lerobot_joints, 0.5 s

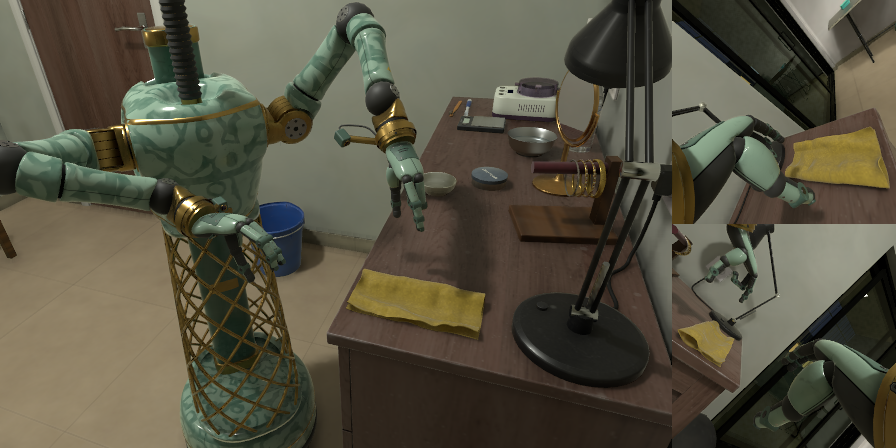R joints 112 30 61 132 5 63 -68, 428 15 884, 55 32 -77, 66 38 64, 69, tips 12 -2 104, 18 80 106, 3 80 106. L joints 169 34 1 115 -86 -13 53, 454 245 920, 24 -3 -97, -97 10 -24, 48, tips 13 2 104, 13 -80 105, 6 -37 62. Torso joints 543. Camera 981 -95 1277, -80 33 -51, 41 91 -4
{"right_j1.pos": 111.9, "right_j2.pos": 30.2, "right_j3.pos": 60.8, "right_j4.pos": 132.1, "right_j5.pos": 4.9, "right_j6.pos": 63.3, "right_j7.pos": -67.6, "right_grip.pos": 86, "right_thumb_x.pos": 12.2, "right_thumb_y.pos": -1.7, "right_thumb_z.pos": 104.5, "right_index_x.pos": 17.9, "right_index_y.pos": 80.4, "right_index_z.pos": 105.6, "right_middle_x.pos": 3.2, "right_middle_y.pos": 80.2, "right_middle_z.pos": 105.5, "left_j1.pos": 169.0, "left_j2.pos": 34.4, "left_j3.pos": 1.4, "left_j4.pos": 115.4, "left_j5.pos": -86.3, "left_j6.pos": -12.7, "left_j7.pos": 52.6, "left_grip.pos": 59, "left_thumb_x.pos": 12.8, "left_thumb_y.pos": 2.0, "left_thumb_z.pos": 104.4, "left_index_x.pos": 12.8, "left_index_y.pos": -80.3, "left_index_z.pos": 105.4, "left_middle_x.pos": 5.5, "left_middle_y.pos": -36.6, "left_middle_z.pos": 62.4, "t1.pos": 542.8}

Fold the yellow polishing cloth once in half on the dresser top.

{"done": true}
